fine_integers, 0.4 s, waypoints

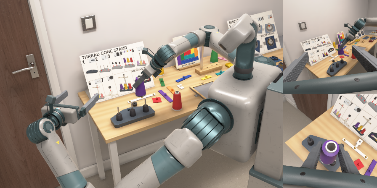R 643 -90 217, 64 11 -76, 18 -98 1, 45. L 556 340 395, 36 -93 -9, -93 -37 3, 128. Base. Camera -315 947 1019, 57 -63 -52, -76 -64 -6
64277,-8961,21703,-28848,-2651,-10586,4542,55649,33994,39475,15707,-10355,13954,12800,0,0,0

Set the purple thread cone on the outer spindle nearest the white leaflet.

67083,1070,18646,-28017,-4727,-10408,3551,55656,34024,39453,15699,-10358,13955,12800,0,-2,-2
